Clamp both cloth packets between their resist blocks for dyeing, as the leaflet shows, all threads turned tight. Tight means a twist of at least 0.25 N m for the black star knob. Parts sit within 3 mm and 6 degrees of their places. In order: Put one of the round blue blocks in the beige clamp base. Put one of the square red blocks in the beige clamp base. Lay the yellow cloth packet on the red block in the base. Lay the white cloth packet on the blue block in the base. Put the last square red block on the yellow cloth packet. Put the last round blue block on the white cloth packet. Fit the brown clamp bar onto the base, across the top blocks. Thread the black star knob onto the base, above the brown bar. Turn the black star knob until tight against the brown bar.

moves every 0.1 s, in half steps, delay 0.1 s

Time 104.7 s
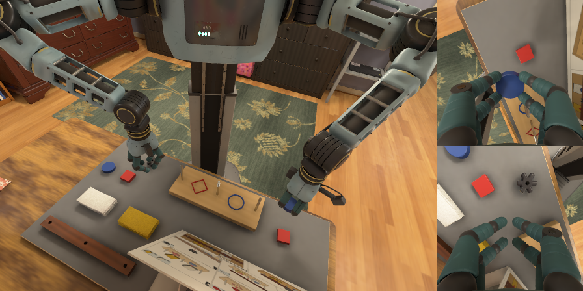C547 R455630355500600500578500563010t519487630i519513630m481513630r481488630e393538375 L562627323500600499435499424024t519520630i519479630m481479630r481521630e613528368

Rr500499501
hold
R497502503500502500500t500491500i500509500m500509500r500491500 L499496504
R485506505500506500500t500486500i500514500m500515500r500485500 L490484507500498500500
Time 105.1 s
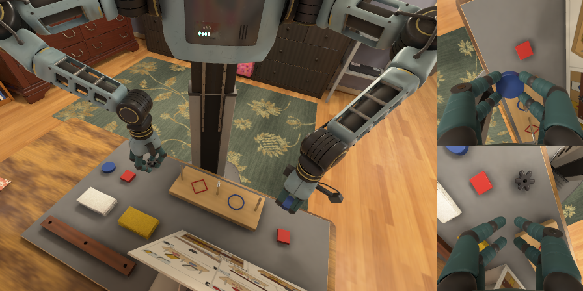C547 R456630355500600500578500563014t519485631i519515631m481515631r481485631e393538375 L561626323500600500435500424024t519520630i519479630m481479630r481521630e613528368

R466510510500514500500 L476470514500494500500
R445518515499522501500r500491500 L453464521500488500500
R426524518499528501500i500504500 L429466529500482500500
R413532520500532500500 L406474536500478500500
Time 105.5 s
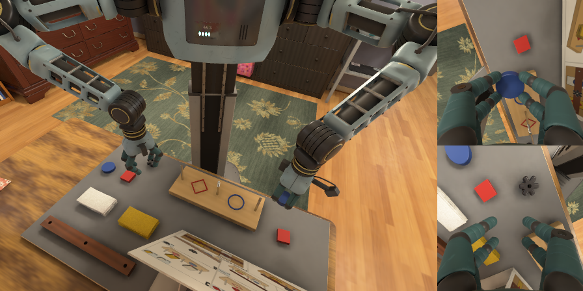C547 R448632356500600500584500555038t519473631i519527631m481528631r481472631e389537382 L554621326500600500440500420024t519520630i519479630m481479630r481521630e611526366

R409540519500534500500 L395486539500476500500
R421548517500530500500 L391506541500476500500
R440552515499526501500 L398530539500476500500e399528447
R465550511 L418562533500478500500
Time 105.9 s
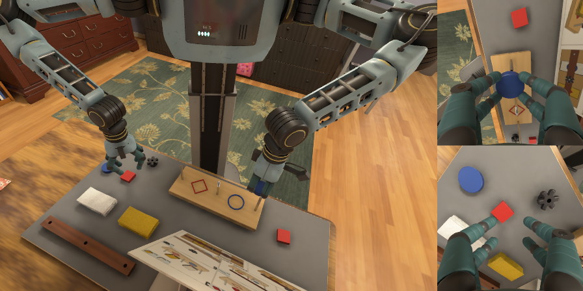C547 R434640358501600500592499539039t519472631i519528631m481528631r481472631e385535392 L536620331500600500451500413024t519520630i519479630m481479630r481521630e601527359

R485540508500510503500 L440586526501482501500
R497526506 L465596517501488501500
L483590509499492501500
R503504506500500500500 L496570507
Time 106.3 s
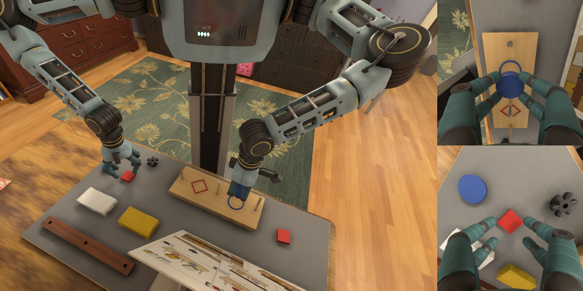C547 R431645358500600500594500535039t519472631i519528631m481528631r481472631e386537391 L527635334500600501459501409024t519520630i519479630m481479630r481521630e590536356

L500550506
L504528504
hold
hold
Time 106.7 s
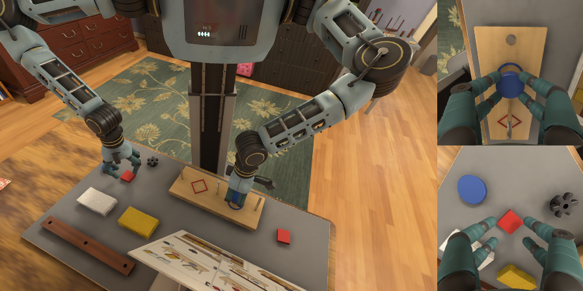C547 R431645359500600500594500535039t519472631i519528631m481528631r481472631e386537391 L527641335500600500460500408024t519520630i519479630m481479630r481521630e589540356

hold
hold
R504514504 L506508503
R504528504 L507516501
R503538506501498501500 L507522501
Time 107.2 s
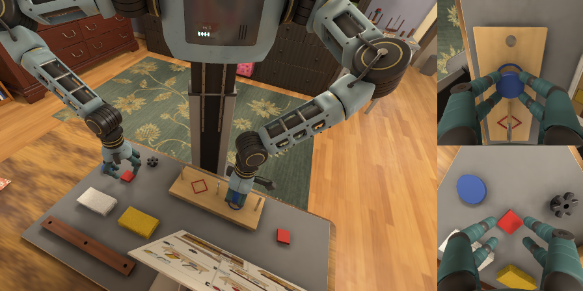C547 R432647359500600500594500535039t519472631i519528631m481528631r481472631e386538390 L527642334500600500460500408024t519520630i519479630m481479630r481521630e588541356

R502538504e517516464 L506524503
R503532506 L504524504
R503524506 L504520504
R503514506 L504514504
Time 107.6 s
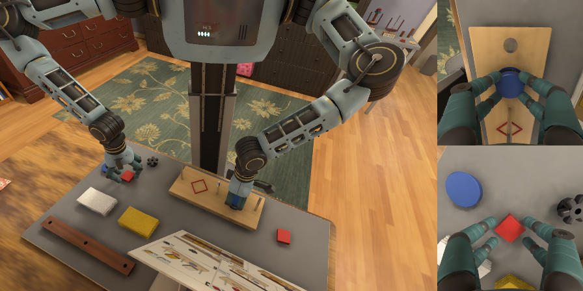C547 R432652359500600500594500535039t519472631i519528631m481528631r481472631e388540386 L527646334500600500460500408024t519520630i519479630m481479630r481521630e587543356

R503508506
hold
hold
hold
hold
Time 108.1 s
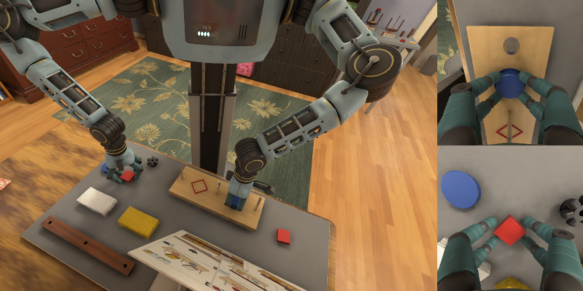C547 R432653359500600500594500535039t519472631i519528631m481528631r481472631e388540385 L528647334500600500460500408024t519520630i519480630m481479630r481521630e587544356

Rt500506500i500494500m500495500r500506500 Lt500496499i500508498m500508498r500491498
Rt500513500i500488500m500489500r500512500 Lt500499499i500503499m500503499r500497499
Ri500488500m500489500r500512500 Lt500501500i500499500m500499500r500501500
Rt500506500i500493500m500489500r500510500 L503502503t500503500i500497500m500497500r500503500
Rt500504500i500495500m500496500 Lt500505500i500495500m500495500r500505500
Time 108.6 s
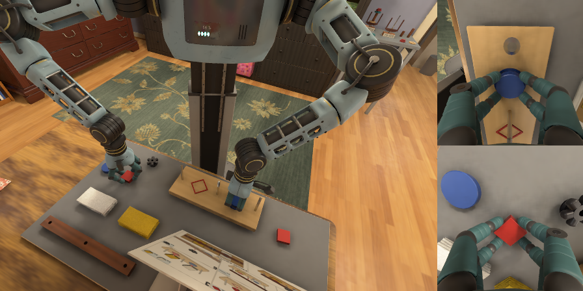C547 R432653359500600500594500535019t519483632i519518631m481519631r481482632e388540385 L528647334500600500460500408027t519522630i519478631m481478631r481523631e587544356

Rt500503499i500496499m500498499r500503499 Lt500513500i500487500m500487500r500513500
Rt500507497i500491496m500493497r500508496 Lt500511501i500488500m500487500r500511500
Rt500507497i500490496m500491497r500510496 Li500492500m500492500r500507500
hold
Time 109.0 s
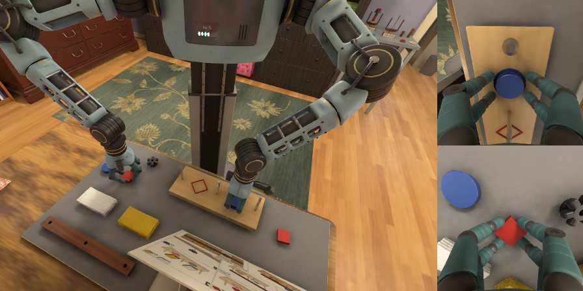C547 R432653359500600500594500535016t519485631i519517631m481519631r481484631e388540385 L527647334500600500460500408050t519533631i519467631m481466631r481533631e587544356

Rm500491497
R503498506i500490497
R504490504m500491497 L504498504
R507476504500498500500i500490496
R523456502500492500500m500490497 L504494504
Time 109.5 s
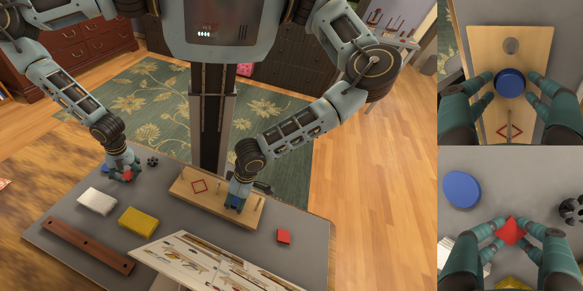C547 R432651359500600500593500536015t519485631i519517631m481518631r481484631e388540386 L527646334500600500460500408051t519534631i519467631m481466631r481533631e587544356

R542440499500484500500t499506498i500489496r500510496 L503492503
R571428495500474500500 L503484503
R593424488500466500500t499507498i500488496m500489496r500511496 L503474503
R611424486500462500500t500508497m500488495r500512495 L507450501500504500500
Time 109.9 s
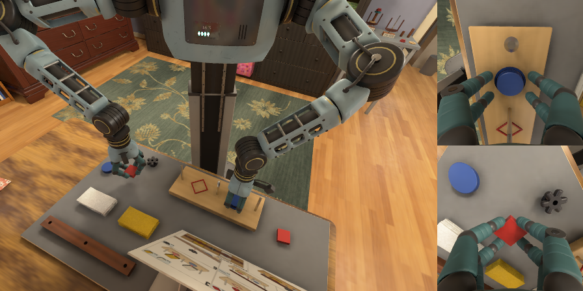C547 R441640357500600500588500547015t519485631i519517631m481518631r481484631e388538385 L527644334500600500460500408051t519534631i519467631m481466631r481533631e588542356

R618428485500460500500e540498422 L514426497500508500500
R623432486500460500500m500488496r500512496 L528410485500518500500
R623436486500460500500 L546408474500524500500
R625442486501460501500 L565424460501532499500e526454505
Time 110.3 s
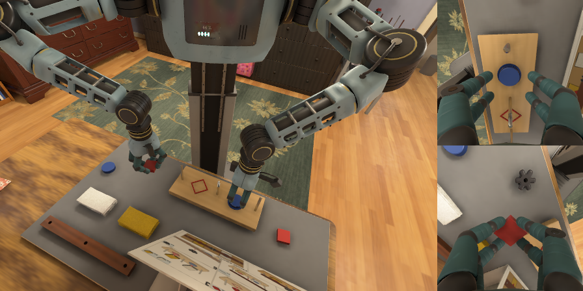C547 R460628354500600500575500566015t519486630i519517631m481518630r481484631e396538371 L531631332500600500453499412051t519534631i519466631m481466631r481533631e594534357

R628448483500458500500 L580446449501536499500
R632464484500458500500 L590474442501538499500
R632486484500458500500e604508424 L596496439499538499500
R623526486500460500500e604522438 L596514439499538499500
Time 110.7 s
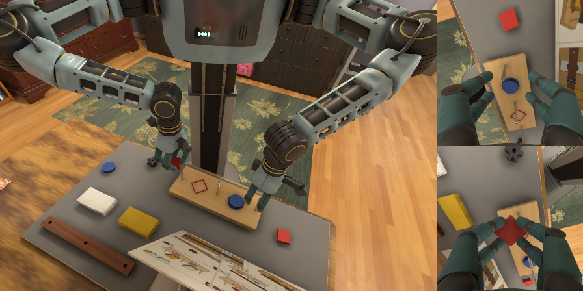C547 R481621351500600500558500582015t519486630i519517631m481518630r481484631e413539356 L544624322500600501436500424051t519534631i519466631m481466631r481533631e602529360

R606562486500464500500e593536459 L594530440499538499500
R573590492499472499500e570548481 L587552445500538500500
R541598497500480497500e544548497 L576568454499536499500
R517586499 L555580467499530499500
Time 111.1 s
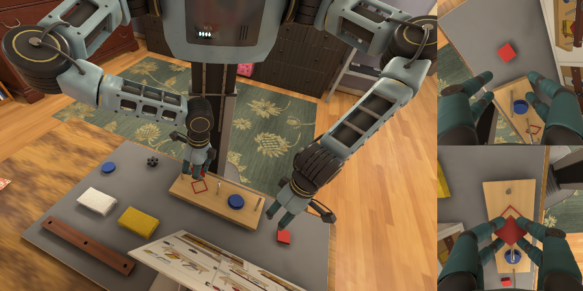C547 R496633348499600500542500591015t519486630i519517631m481518630r481484631e429546349 L559631312500600501421500439051t519534631i519466631m481466631r481533631e605533362

R503566503 L538582480499522499500
R500540503 L518572492
L510556501497506500500
L504532504
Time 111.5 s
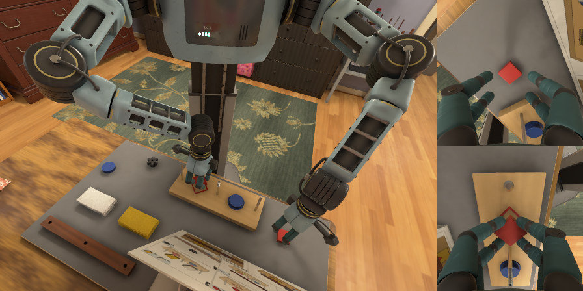C547 R496641348500600500540500592015t519486630i519517631m481518630r481484631e431550350 L563643309500600501415500447051t519534631i519466631m481466631r481533631e601541361

L503516506
hold
hold
hold
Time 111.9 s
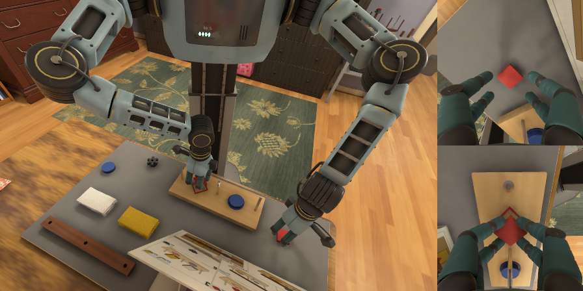C547 R496641348500600500540500592015t519486630i519517631m481518630r481484631e431550350 L563645309500600500415500447051t519534631i519466631m481466631r481533631e600542362

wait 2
R502508504499498501500 L504512504t500495500i500505500m500505500r500495500
R500516503t499507498i500487495 L504526504
R500522503 L503536506t500495500
R500524503 L503538506t500498500
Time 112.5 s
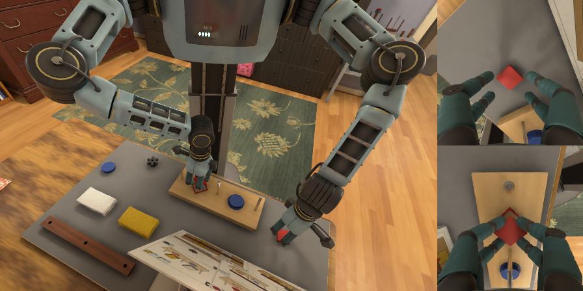C547 R496643348500600500540500592015t519486631i519517631m481518630r481484631e431551350 L563647309500600500415500448044t519530631i519470631m481469631r481530631e599544361

R500522503 L503530506t500495499i500508499m500508499r500492499
R503520503 L503522506t500498500i500502500m500502500r500498500
R503514503 L503512506t500495499i500507499m500507499r500493499
Lt500502501i500497501m500498501r500503501
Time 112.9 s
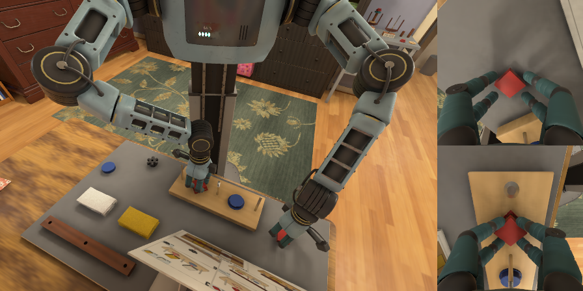C547 R496646348500600500539500592015t519485631i519516631m481518630r481484631e432553351 L563652309500600500415500447036t519526631i519474630m481474630r481525630e597547361

Li500497501r500503501
hold
Lt500501500
hold
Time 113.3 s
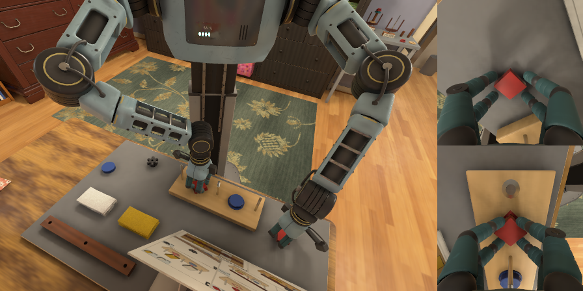C547 R496647348500600499540501592015t519485631i519516631m481518631r481484631e432553351 L563653309500600500415500447040t519528631i519472631m481472631r481528631e597548361

hold
hold
R500502503
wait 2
Rt500503499i500494498m500494498r500506498 Lt500487500i500512500m500512500r500488500
Rt501500500i500501500m500499500r500499500 Lm500513500
Rt500498500i500502500m500502500r500498500 Lt500488500i500513500m500513500r500487500
Rt500496500i500504500m500504500r500496500 Lt500496499i500506499m500506499r500494499
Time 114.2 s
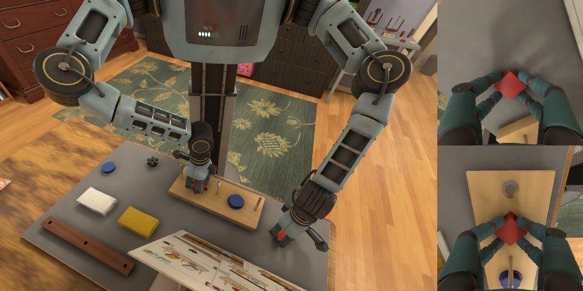C547 R496647348500600499539501592017t519485631i519518631m481519631r481482631e432553351 L563653309500600500415500447019t519517632i519482632m481482632r481518632e597548361

Rt499487500i500510500m500511500r500490500 Lt500494498i500509497m500509497r500492497
Rt499473499i500525499m500525499r500475499 Lt500491496i500513494m500514494r500487494
Rt500473500i500525500m500525500r500475500
Rt500483500i500518500m500516500r500482500 Lm500512495
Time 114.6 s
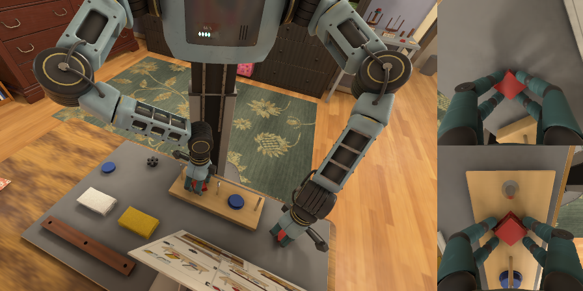C547 R496647348500600499540500592058t518462631i519536631m481537631r481464631e432553351 L563653309500600500415500447016t519515631i519484631m481484631r481516631e597548361

Ri500508500 Lt499493497i500511496r500489496
hold
L503494506
L503484506
R503498503 L503468506500494500500
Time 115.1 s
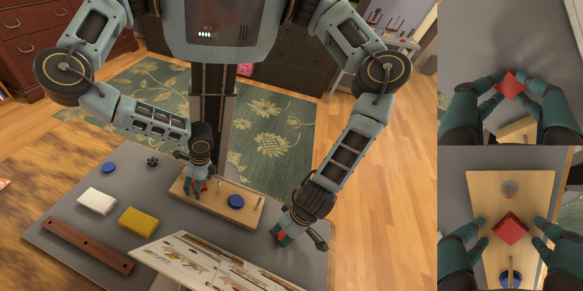C547 R496647348500600499540500592072t519456631i519544631m481544631r481456631e432553351 L563652309500600500415500447016t519515630i519483631m481483631r481516631e597547361

R502494504 L506454508500486500500
R502488504 L510442510500476500500
R502480504 L515436514500466500500
R500460503 L518434516500460500500
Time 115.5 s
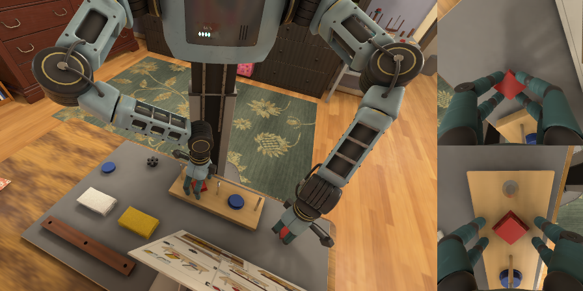C547 R496646348500600499540501592072t519456631i519544631m481544631r481456631e431552351 L564645310500600500420500440016t519515630i519483631m481483631r481516631e602541362

R497432500 L520438519500456500500
R486410492 L522444520501456499500e508468500
R471396481 L523448522501456499500e507470501
R446406464 L522452520501458499500e504474498
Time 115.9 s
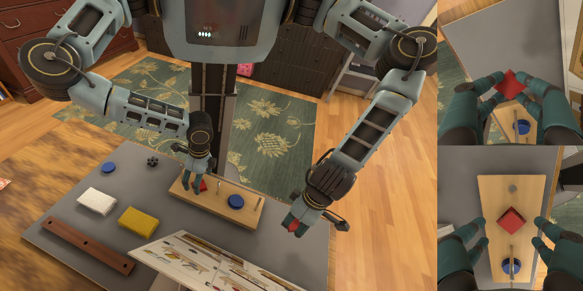C547 R494634347500600499540501592072t519456631i519544631m481544631r481456631e426545350 L567634312500600500437500422016t519515630i519483631m481483631r481516631e609534365

R423432447e416440526 L519458521500462500500e503480500
R406466437 L516468518500468500500
R396496430501500501500 L515476514500476500500
R394522429 L512486511500484500500
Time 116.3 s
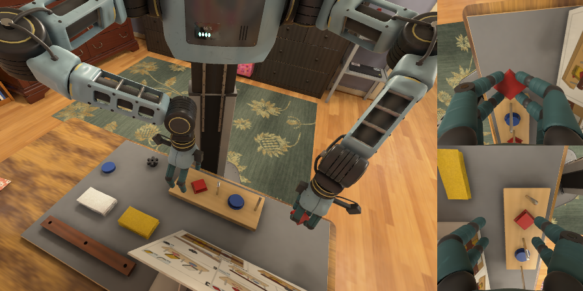C547 R481623338500600499539500592072t519456631i519544631m481544631r481456631e413537355 L569627315500600499455499410016t519515630i519483631m481483631r481516631e613530368

R394538429
R399550430 L504498504
R403560434
R415568445
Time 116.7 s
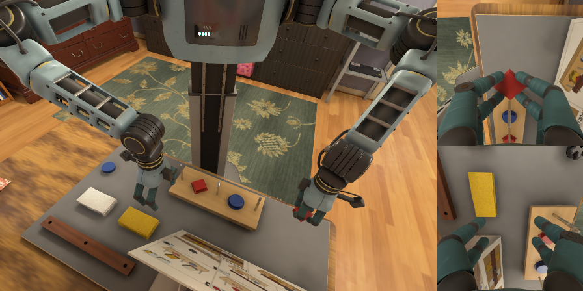C547 R464630325500600500539499592072t519456631i519544631m481544631r481456631e406538360 L570626316500600499460500408016t519515630i519483631m481483631r481516631e614529369

R432576458
R457572473
R478562488e525530488
R493542499
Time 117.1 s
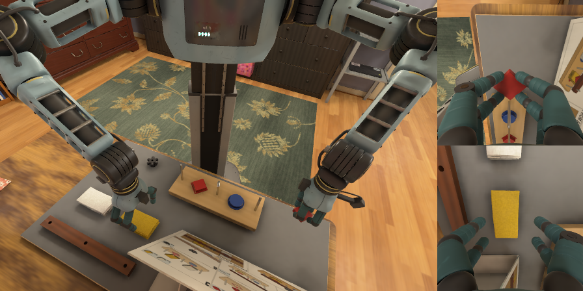C547 R453642318500600500539499592072t519456631i519544631m481544631r481456631e407542361 L570626316500600500460500408016t519515630i519483631m481483631r481516631e614529369

R500522503
hold
hold
hold
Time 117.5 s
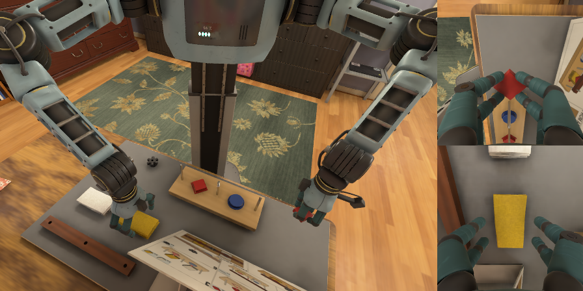C547 R452646317500600500540500592072t519456631i519544631m481544631r481456631e408543360 L570626316500600500460500408016t519515630i519483631m481483631r481516631e614529369

hold
hold
hold
R503498506
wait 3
R502512504
R502526504
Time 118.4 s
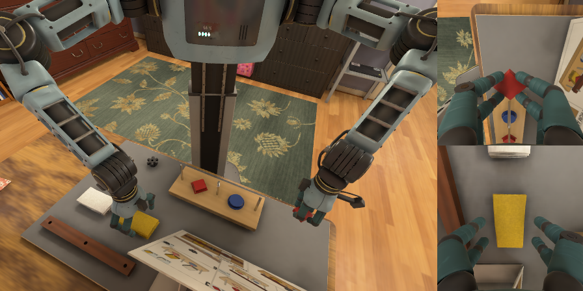C547 R452646317500600500540500592072t519456631i519544631m481544631r481456631e408543360 L570626316500600500460500408016t519515630i519483631m481483631r481516631e614529369

R502536504
R502538504
R503530506
R502524507
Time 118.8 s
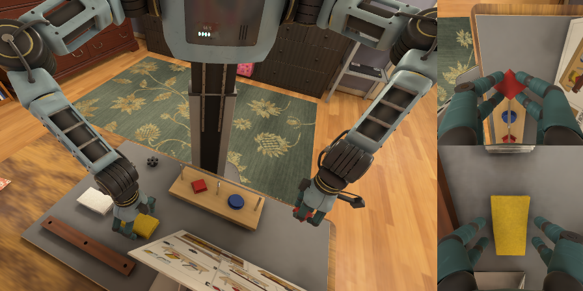C547 R452652317500600500540500592072t519456631i519544631m481544631r481456631e411546359 L570626315500600500460500408016t519515630i519483631m481483631r481516631e614529369

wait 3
Lt500494498m500513495
hold
hold
Rt500512500i500488500m500488500r500512500
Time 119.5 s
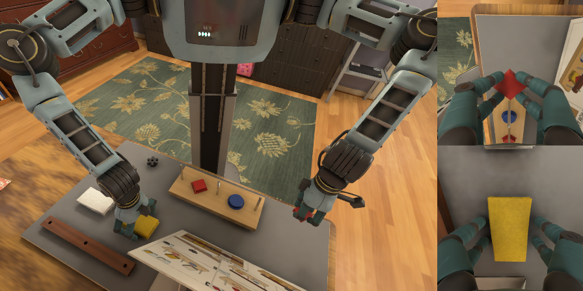C547 R452653317500600500540500592072t519456631i519544631m481544631r481456631e411547359 L570626316500600500460500408016t519515630i519483631m481483631r481516631e614529369

hold
Rt500511500i500489500m500489500r500512500
Rt500502500i500495500m500496500r500504500
Rt500505499i500490499m500491499r500509499
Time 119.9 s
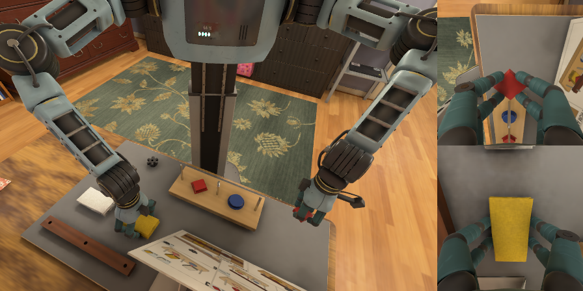C547 R452653317500600500540500592052t519466631i519534631m481534631r481466631e411547359 L570626316500600500460500408016t519515630i519483631m481483631r481516631e614529369

Rt500508499i500485498m500486498r500513498
R503494506500498500500i500486498
R503484506t500508499
R507468510500490500500m500488498
R518452516501478501500
R533440526501460501500
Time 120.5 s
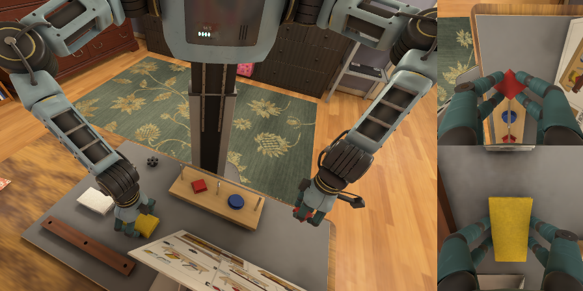C547 R453650318500600500537500593051t519466631i519534631m481533631r481466631e409545360 L570626315500600500460500408016t519515630i519483631m481483631r481516631e614529369

R549434538501446501500
R562436545500436500500
R570440551500432500500e511476485
R571446553500430500500
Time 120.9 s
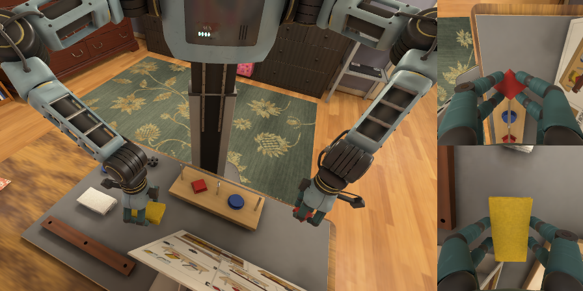C547 R460640323500600500507500600051t519466631i519534631m481533631r481466631e409540359 L570626316500600500460500408016t519515630i519483631m481483631r481516631e614529369

R573448554501428501500
R574452555501428501500
R575454554501428501500
R577458555501430499500
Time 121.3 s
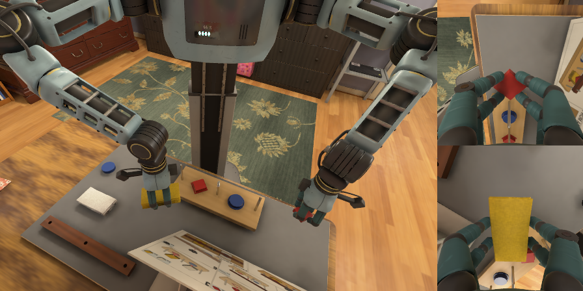C547 R472631331500600499466500594051t519466631i519534631m481533631r481466631e412536355 L570626316500600500460500408016t519515630i519483631m481483631r481516631e614529368

R575460554501430499500
R576462557500430500500e540484475
R576466557501428501500
R573474554501432501500
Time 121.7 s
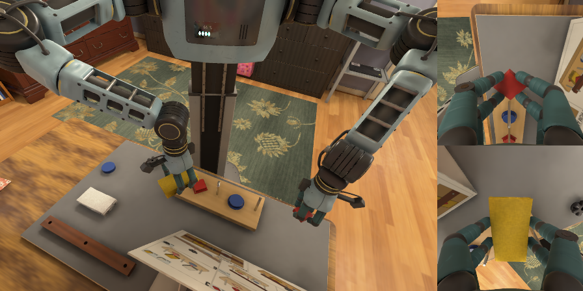C547 R484624340500600499431501573051t519466631i519534631m481533631r481466631e420534350 L570626316500600500460500408016t519515630i519483631m481483631r481516631e614529368

R567484549501438501500
R554498539500452500500
R535514527501466499500
R520520516501480499500
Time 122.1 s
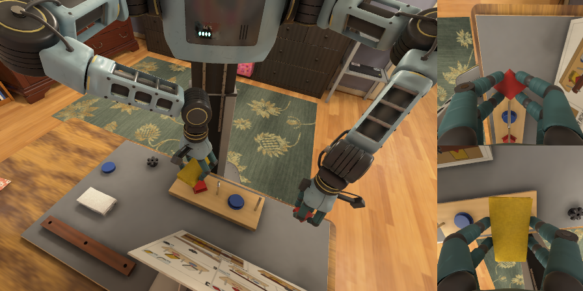C547 R495621347499600500411500545051t519466631i519534631m481533631r481466631e429534347 L570626316500600500460500408016t519515630i519483631m481483631r481516631e614529368

R509516508
hold
hold
hold
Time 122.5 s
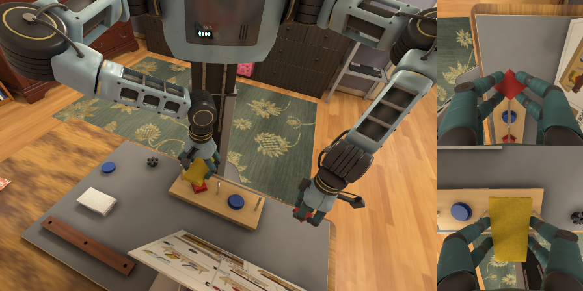C547 R496624348500600500408500540051t519466631i519534631m481533631r481466631e430535347 L570626315500600500460500408016t519515630i519483631m481483631r481516631e614529368

R502518504
R502538504
R502564504
R500580503
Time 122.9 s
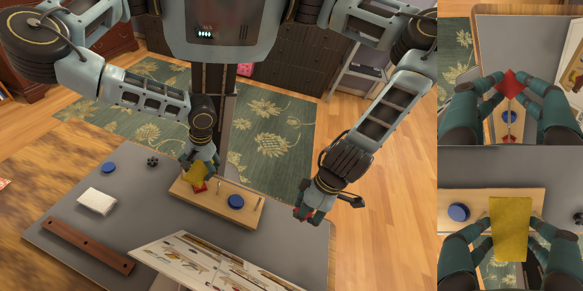C547 R496629348500600500408500540051t519466631i519534631m481533631r481466631e431538347 L570626316500600500460500408016t519515630i519483631m481483631r481516631e614529368

R502584504e510542507
R502576504
R502556504
R502538504
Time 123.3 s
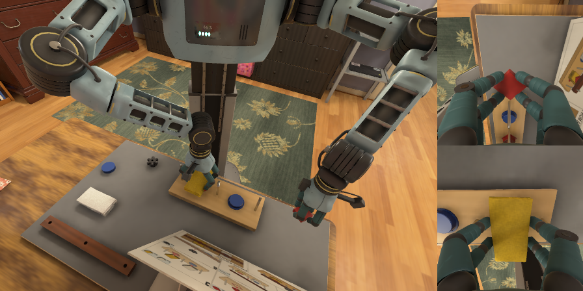C547 R496641348500600501408500540051t519466631i519534631m481533631r481466631e434545347 L570626315500600500460500408016t519515630i519483631m481483631r481516631e614529368

R500522503
hold
R502504504
hold
hold
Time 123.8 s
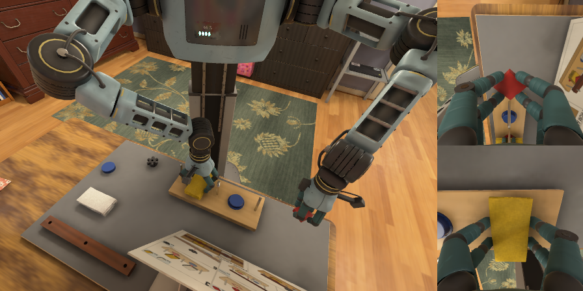C547 R496644348500600500408500540052t519466631i519534631m481534631r481465631e435546348 L570626316500600500460500408016t519515630i519483631m481483631r481516631e613529368

Rt500504499i500493499m500494499r500506499
R502500504t500499500i500499500m500499500r500499500
R502498504t500498500i500502500m500502500r500498500
R502494504t500496500i500504500m500504500r500496500
R503484503t500491500i500510500m500511500r500491500
R502470504t500491500i500510500r500491500
R500444503499504501500t500494500i500507500m500507500r500494500
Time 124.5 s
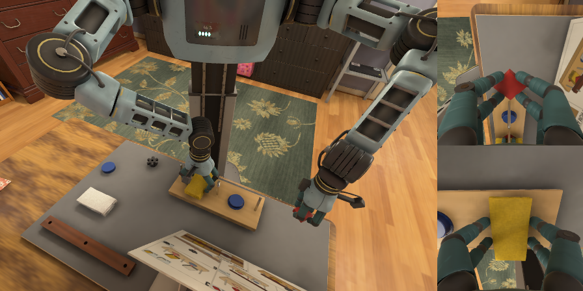C547 R496642348500600500408500540064t519460631i519539631m481539631r481460631e434545347 L570626316500600500460500408016t519515630i519483631m481483631r481516631e614529368

R496420502499510501500
R480400498500522500500
R460394496501534501500
R432418491501546501500e405446532
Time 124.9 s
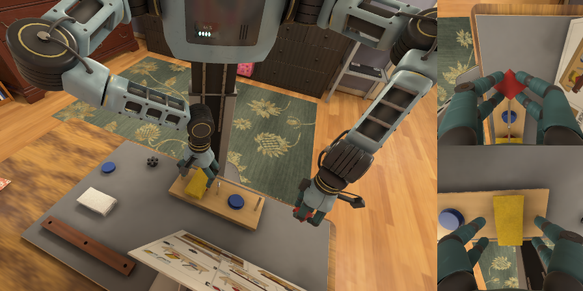C547 R494629348500600499412501547072t519456631i519544631m481544631r481456631e427537348 L570626316500600500460500408016t519515630i519483631m481483631r481516631e614529368

R408454488501556501500e396464547
R390492483501560501500e393478559
R383516481501562501500e398496569
R383528481500562503500
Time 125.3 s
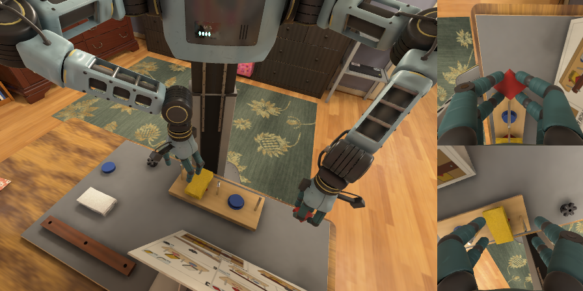C547 R479621345501600500430500572072t519456631i519544631m481544631r481456631e410532356 L570626316500600500460500408016t519515630i519483631m481483631r481516631e614529368

R383532481500564503500 L504500504
R383532481499564501500 Lt499495499i501511496m501513494r501489496
R383534484499564501500
R383534484499562501500
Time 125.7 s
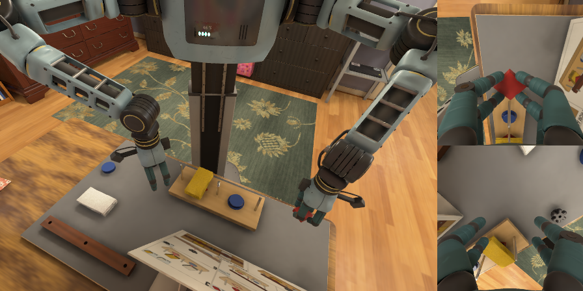C547 R459626341501600500461500592072t519456631i519544631m481544631r481456631e397533369 L570626316500600500460500408016t519516631i519484630m481484631r481517631e614529369

R382534483500562503500
R383532481501562501500
R383532481500562503500e475500545
R385534483499562501500e483500533
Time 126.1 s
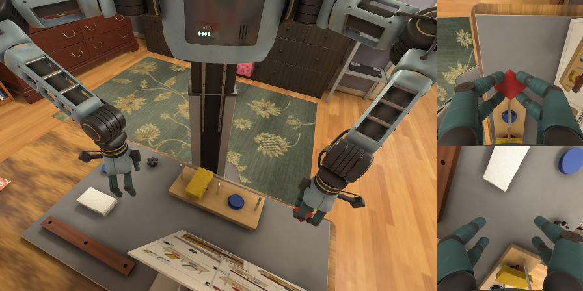C547 R439632337501600500496500600072t519456631i519544631m481544631r481456631e390533380 L570626316500600500460500408016t519516631i519484630m481484630r481517631e614529369

R388538485499560501500e491500519
R403546486499554501500e499508504
R422550490499546501500
R450550495500532503500
